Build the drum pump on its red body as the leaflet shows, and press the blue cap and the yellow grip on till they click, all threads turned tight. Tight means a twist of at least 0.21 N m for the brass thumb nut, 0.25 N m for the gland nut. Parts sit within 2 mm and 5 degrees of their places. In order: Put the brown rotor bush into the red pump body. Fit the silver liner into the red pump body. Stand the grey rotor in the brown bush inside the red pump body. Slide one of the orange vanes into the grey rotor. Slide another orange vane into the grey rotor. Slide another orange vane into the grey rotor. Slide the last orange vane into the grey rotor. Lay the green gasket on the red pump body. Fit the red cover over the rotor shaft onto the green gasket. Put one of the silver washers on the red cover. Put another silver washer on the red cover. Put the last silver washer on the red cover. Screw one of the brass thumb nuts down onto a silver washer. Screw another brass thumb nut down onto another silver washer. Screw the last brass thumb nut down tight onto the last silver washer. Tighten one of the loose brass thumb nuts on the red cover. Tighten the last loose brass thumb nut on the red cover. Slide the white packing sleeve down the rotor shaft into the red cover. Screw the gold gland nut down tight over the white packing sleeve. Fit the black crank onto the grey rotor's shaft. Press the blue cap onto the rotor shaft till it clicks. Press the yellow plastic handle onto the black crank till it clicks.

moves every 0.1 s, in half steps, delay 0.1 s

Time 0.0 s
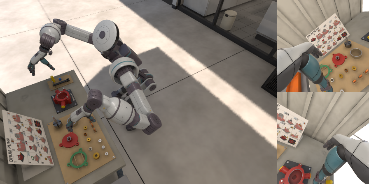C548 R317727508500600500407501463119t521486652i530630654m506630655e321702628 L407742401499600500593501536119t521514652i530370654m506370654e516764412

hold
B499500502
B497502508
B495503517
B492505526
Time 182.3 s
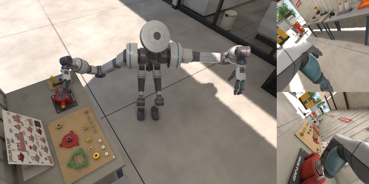C548 R341780509474581448537459417000t530554600i526559653m508554593e394826614 L674742479500600499499501600119t521514652i530370654m506370654e703763586

R499482496524496490500
R497486493531496487500
R497488493531496487500
R497488493531494487500
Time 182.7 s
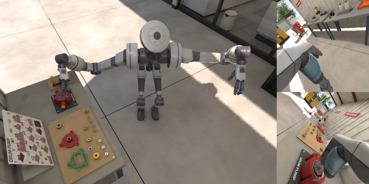C548 R341777509482591463536471411000t530554600i526559653m508554593e384815614 L674742479500600499499501600119t521514652i530370654m506370654e703763586

R497488495531494487500
R497488493533494487500
R499488494533496487500
R499490494531496487500
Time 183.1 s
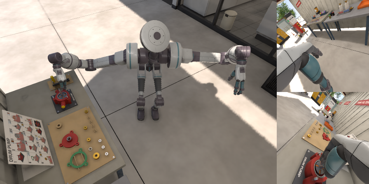C548 R341775509493599485539489408000t530554600i526559653m508554593e374799610 L674742479500600499499501600119t521514652i530370654m506370654e703763586

R497492495526496488500e472438487
R498494498515498494500e484458499
R500498500
R500500500
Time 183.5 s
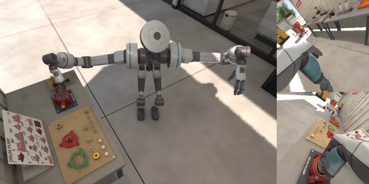C548 R341773509500600500540500408000t530554600i526559653m508554593e368787607 L674742479500600499499501600119t521514652i530370654m506370654e703763586

hold
Ri500502501
Rt499501509i499512503m500500505
Rt497492534i499531506m499506527
Rt494462552i502554503m499535553
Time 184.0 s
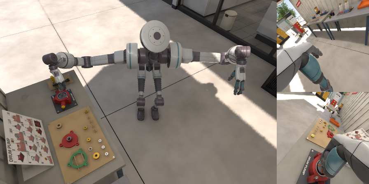C548 R341773509500600500540500408000t529554604i526564655m508554596e368787607 L674742479500600499499501600119t521514652i530370654m506370654e703763586

Rt493440543i507555500m500565554
Rt495441520i506537497m502563534
Rt498465502i506525495m502545510
Rt499485497m501521500
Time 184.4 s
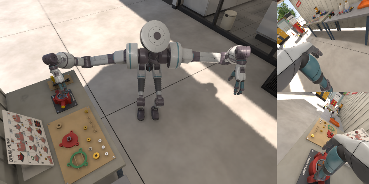C548 R341773509500600500540500408103t522495654i531620657m508617655e368787607 L674742479500600499499501600119t521514652i530370654m506370654e703763586

hold
hold
R508502479500502500500
R518506454500508500500
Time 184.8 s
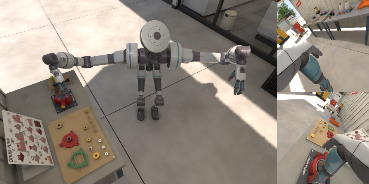C548 R341773508500600500540500408119t521487652i533628654m509630655e368787607 L674742479500600499499501600119t521514652i530370654m506370654e703763586

R526508427500512500500
R533510410500514500500
R537512401498516500500
R537512401498516500500
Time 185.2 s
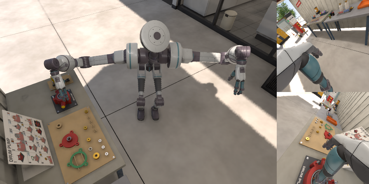C548 R347775492500600501531501405119t521486652i533628654m509630655e366783602 L674742479500600499499501600119t521514652i530370654m506370654e703763586

R537512401498516500500
R537512401496518499500e484454465
R537514401496518499500
R539514401496516501500
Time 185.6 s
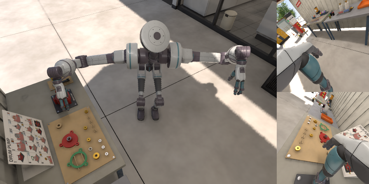C548 R355778470500600501519501402119t521486652i533628654m509631655e362774594 L674742479500600499499501600119t521514652i530370654m506370654e703763586

R537512401496516501500
R537514401498516500500
R537514401498516500500
R537514401496516501500
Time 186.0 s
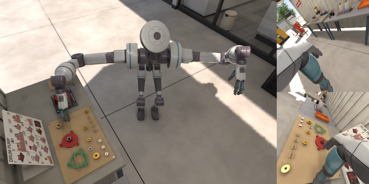C548 R363781448500600501507501400119t521486652i533628654m509631655e359761583 L674742479500600499499501600119t521514652i530370654m506370654e703763586

R537514401496518501500
R537514401496518499500
R537514399498516500500
R537514399498516500500
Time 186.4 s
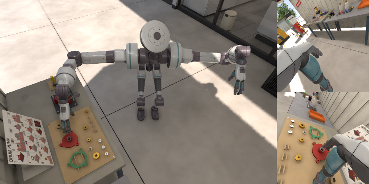C548 R371784427500600500494500400119t521486652i533628654m509631655e359745567 L674742479500600499499501600119t521514652i530370654m506370654e703763586

R539514399496516501500e525434409
R539514401496516501500e530450406
R537514401498518500500
R537514399498518500500
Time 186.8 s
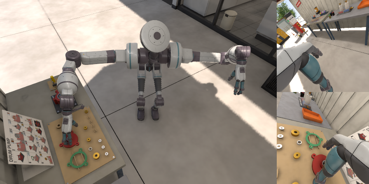C548 R379787405500600500482500402119t521486652i533628654m509631655e364730547 L674742479500600499499501600119t521514652i530370654m506370654e703763586

R537514399498516502500
R537514401498516502500
R536512405496516501500
R532512414496514501500
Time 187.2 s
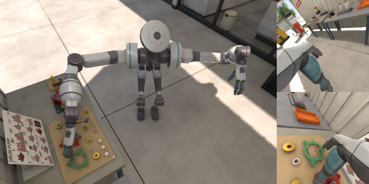C548 R386791383500600500470500405119t521486652i533628654m509631655e375720524 L674742479500600499499501600119t521514652i530370654m506370654e703763586

R525508435498512502500
R515504456
R508500477498504500500
hold
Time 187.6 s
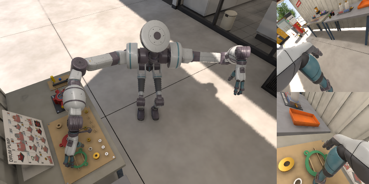C548 R391792370500600499463499407119t521486652i533628654m509631655e386718509 L674742479500600499499501600119t521514652i530370654m506370654e703763586

hold
hold
hold
hold
hold
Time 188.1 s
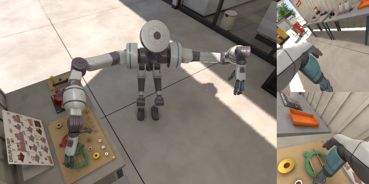C548 R391792370500600499463499407119t521486652i533628654m509631655e386718508 L674742479500600499499501600119t521514652i530370654m506370654e703763586

hold
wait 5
R500516498
R501532496
R501542496
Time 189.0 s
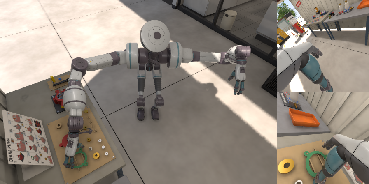C548 R391794370500600499463499407119t521486652i533628654m509631655e386718508 L674742479500600499499501600119t521514652i530370654m506370654e703763586

R501542496
R502534498
R502526500
R500514500
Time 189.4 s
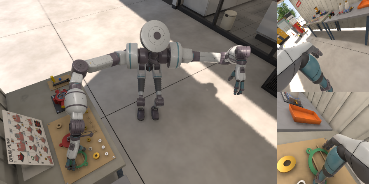C548 R391803369500600499463499407119t521486652i533628654m509631655e387721506 L674742479500600499499501600119t521514652i530370654m506370654e703763586

hold
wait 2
R500500500
R500502500
R500506500500500502500
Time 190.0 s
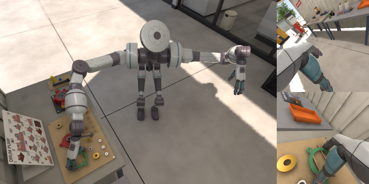C548 R391804369500600499463499407119t521486652i533628654m509631655e387722506 L674742479500600499499501600119t521514652i530370654m506370654e703763586

R500508500
R500500500
hold
hold
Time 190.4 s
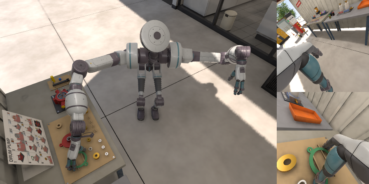C548 R391804369499600498463498407119t521486652i533628654m509631654e387722506 L674742479500600499499501600119t521514652i530370654m506370654e703763586

hold
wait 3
Rt500509501i500497500m500496500
Rt500512501i500493500m500493500
Rt500514501i500491500m500490500
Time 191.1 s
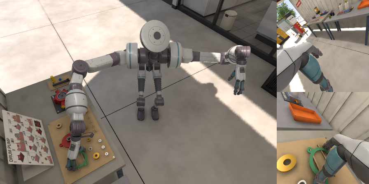C548 R391804369499600499463498407116t521490652i533625655m509629654e387722505 L674742479500600499499501600119t521514652i530370654m506370654e703763586

Rt500502501i501498500m500489500
Rt500504501i500501500m500499500
Rt500509501i500499501m501498500
Rt500517502i500497501m501498501
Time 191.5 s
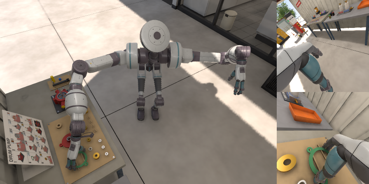C548 R391804369499600499463498407110t521493653i534623655m509624654e387722505 L674742479500600499499501600119t521514652i530370654m506370654e703763586

Rt500517502i500495501m500494501
Ri499494502m500493501
Rt500514501i499493501
hold
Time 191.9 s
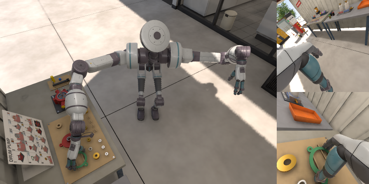C548 R391804369499600499463499407108t521497653i534624655m509625655e387722505 L674742479500600499499501600119t521514652i530370654m506370654e703763586

hold
R497480506
R493458515
R481450541
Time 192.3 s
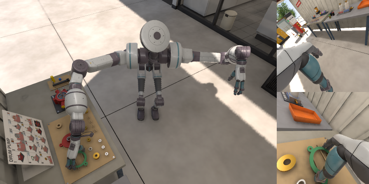C548 R391801370499600499462498407107t521497653i534624655m509625655e387721506 L674742479500600499499501600119t521514652i530370654m506370654e703763586

R468456570
R460466585
R459472589
R459478589
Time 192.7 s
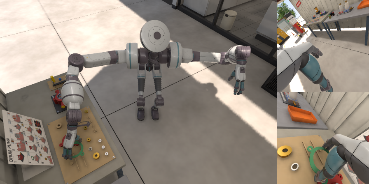C548 R384792385499600498463498407107t521497653i534624655m509625655e378718520 L674742479500600499499501600119t521514652i530370654m506370654e703763586

R461476589
R461476589e454538594
R459476590
R457476590
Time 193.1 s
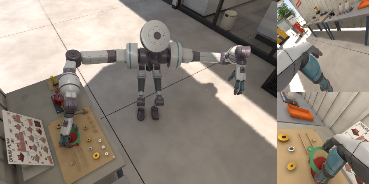C548 R376787404499600498463497407107t521497653i534624655m509625655e367724541 L674742479500600499499501600119t521514652i530370654m506370654e703763586

R459474589
R461476589
R459476590502498500500
R459476590
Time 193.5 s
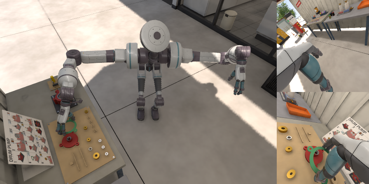C548 R367782424499600498463497407107t521497653i534624655m509625655e360737561 L674742479500600499499501600119t521514652i530370654m506370654e703763586

R459476589
R459476589
R459476590e503572557
R459476590
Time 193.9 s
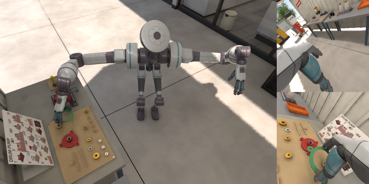C548 R359777443499600497464497407107t521497653i534624655m509625655e358756576 L674742479500600499499501600119t521514652i530370654m506370654e703763586

R459476590
R459474589
R459474589
R459476590
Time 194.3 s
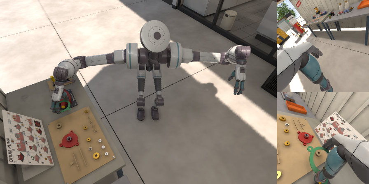C548 R350771463499600497464497407107t521497653i534624655m509625655e360771587 L674742479500600499499501600119t521514652i530370654m506370654e703763586

R459476590
R459476590e513534533
R459476590e513530531
R459476590e514530529
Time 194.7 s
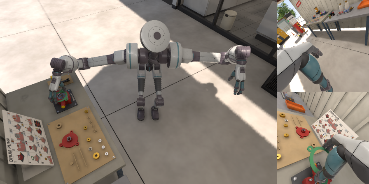C548 R341766483499600497464497407107t521497653i534624655m509625655e364781595 L674742479500600499499501600119t521514652i530370654m506370654e703763586

R461480587e512526524
R465494575t501513502i499493502
R472512558
R482532534
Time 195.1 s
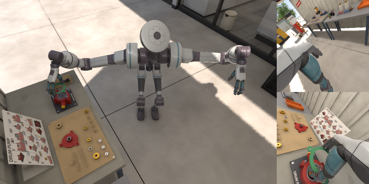C548 R334763500499600497464497407108t521496653i534624655m509625655e367788600 L674742479500600499499501600119t521514652i530370654m506370654e703763586

R494548513
R498548502
R500538498
R500522500
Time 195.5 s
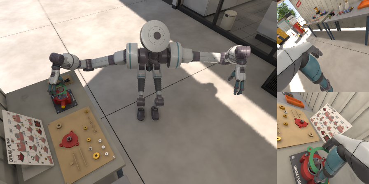C548 R332773503499600498464498407108t521496653i534624655m509625655e370795604 L674742479500600499499501600119t521514652i530370654m506370654e703763586

hold
hold
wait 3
R502500500
R502504500502502500500
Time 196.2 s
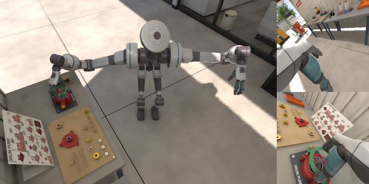C548 R332775503499600498464498407108t522496653i534624655m509625655e371796605 L674742479500600499499501600119t521514652i530370654m506370654e703763586

R500514500
R500522500
R500526500
R500524500
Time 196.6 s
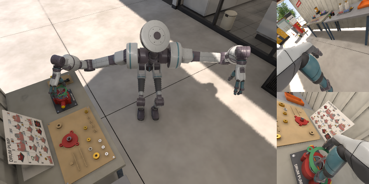C548 R333777503499600499463499407108t522496653i534624655m509625655e372797606 L674742479500600499499501600119t521514652i530370654m506370654e703763586

R500514500
R500504500
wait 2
R500502500
hold
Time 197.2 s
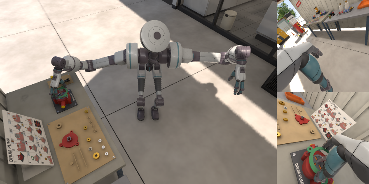C548 R333781503499600499463499407108t522496653i534624655m509625655e373799607 L674742479500600499499501600119t521514652i530370654m506370654e703763586

R500506500
R500508500
R500510500
R500510500
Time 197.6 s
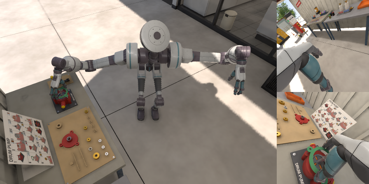C548 R333782503499600499463499407108t522496653i534624655m509625655e373799608 L674742479500600499499501600119t521514652i530370654m506370654e703763586

hold
hold
hold
R500502500
hold
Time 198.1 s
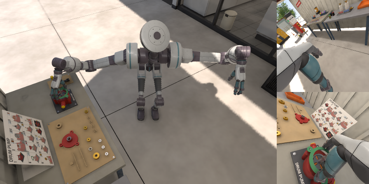C548 R333783503499600499463499407108t522496653i534624655m509625655e374800608 L674742479500600499499501600119t521514652i530370654m506370654e703763586

R500506500
R500508500
R500510500
R500510500
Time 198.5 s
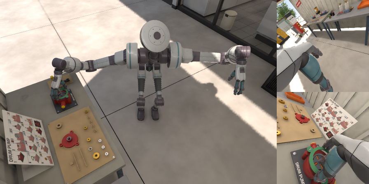C548 R333784503499600499463499407108t522496653i534624655m509625655e374801608 L674742479500600499499501600119t521514652i530370654m506370654e703763586

R500510500
R500510500
R500510500
R500510500
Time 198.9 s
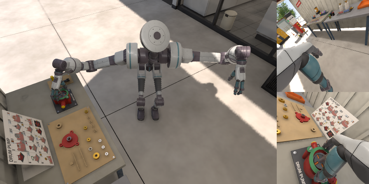C548 R333787503499600499463499407108t522496653i534624655m509625655e375802609 L674742479500600499499501600119t521514652i530370654m506370654e703763586

R500510500
R500510500
R500510500t500513501i500492501m500493500
R500510500
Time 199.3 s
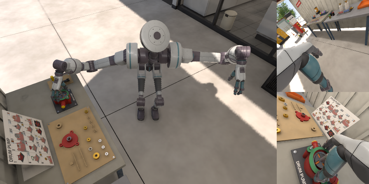C548 R333789503499600499463499407108t522496653i534624655m509625655e376803610 L674742479500600499499501600119t521514652i530370654m506370654e703763586

R500508500
hold
R500500500
hold
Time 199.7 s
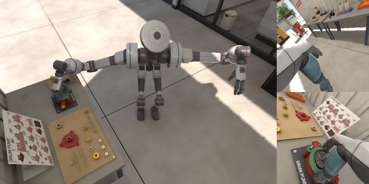C548 R333790503499600499463499407107t521496653i534623655m509624654e376804610 L674742479500600499499501600119t521514652i530370654m506370654e703763586

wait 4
Rt500508501i500496501m500497500
Rt500501500i500499500m500499500
Rt500499500i500501500m500501500
hold
Rt500499500i500501500m500501500
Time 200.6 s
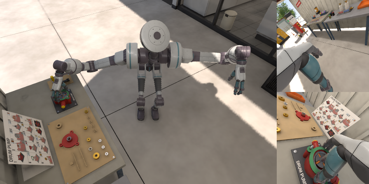C548 R333790503499600499463499407110t521494652i534624654m509625654e376804610 L674742479500600499499501600119t521514652i530370654m506370654e703763586

R500498500i500501500m500501500
R500484500t500496500i500501500m500505500
R500470500t500491499i500505499
R500464500t500493499
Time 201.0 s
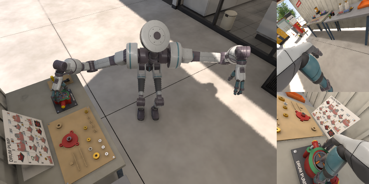C548 R333789503499600499463499407113t521492652i534625654m509627654e376803610 L674742479500600499499501600119t521514652i530370654m506370654e703763586

R500466500i499503499
R500480500i499501500
Rt501500500
hold
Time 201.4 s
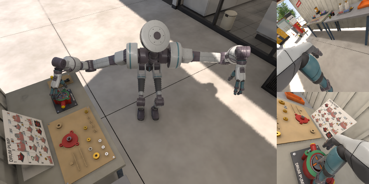C548 R333782503499600499463499407119t521485651i534630653m509630654e374800607 L674742479500600499499501600119t521514652i530370654m506370654e703763586

Rt500501500
hold
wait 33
R503476494t500509502i500497501m500496500
R504450487t500513502i500494501m500493500
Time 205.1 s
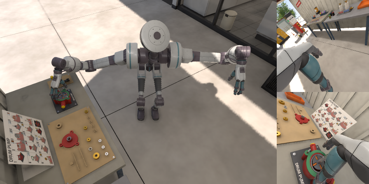C548 R333782503499600499463499407119t521487651i534630654m509630654e374800607 L674742479500600499499501600119t521514652i530370654m506370654e703763586

R511426469498502500500t500515501i500491501m500490500
R518420452t500513500i500490500m500489500
R526438429t500511500i500490500m500489500
R531468412t500510500i500489500m500489500
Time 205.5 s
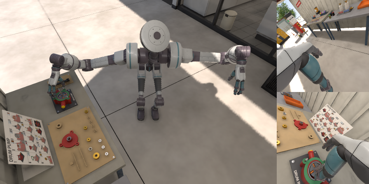C548 R335768496499600498462498408098t521502653i533620655m509620654e368790600 L674742479500600499499501600119t521514652i530370654m506370654e703763586

R532500402t500511500i500489500m500489500
R533520400498500502500t500511500i500489500m500489500
R534530402496500501500t500511500i500490500m500489500e486456473
R534534402t500509500i500490500m500489500
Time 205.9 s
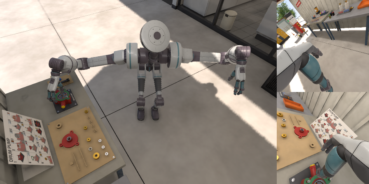C548 R342766476499600499462499408071t521515653i533606655m509607654e363778591 L674742479500600499499501600119t521514652i530370654m506370654e703763586

R535534400t500508500i500489500m500489500
R535534400496500499500t500501500i500489500m500490500
R535534400t500501500i500495500m500495500
R534536402496500501500t500502500i500496500m500496500
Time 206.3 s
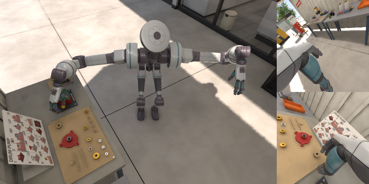C548 R349773454499600498462498408048t521524653i533593655m509593654e359766583 L674742479500600499499501600119t521514652i530370654m506370654e703763586

R534534402
R535534400t500501500i500497500m500499500
R535534400496500499500t501505499i500496499m500497499
R534534402t501500500i500499500m501500500
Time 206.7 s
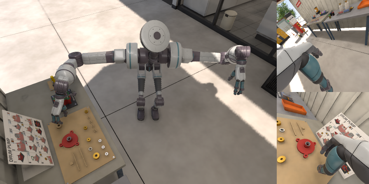C548 R356780433498600498462497408043t521526653i533589655m509589654e358748571 L674742479500600499499501600119t521514652i530370654m506370654e703763586

R532532406t500501500i500501500e519426424
R530530414496500501500e521446422
R523526433e520460440
R515516456e515474460
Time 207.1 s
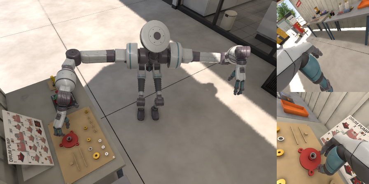C548 R363787412498600497461496408042t522527653i533589655m509589654e362731553 L674742479500600499499501600119t521514652i530370654m506370654e703763586

R507508481
hold
hold
R500500500498500500500
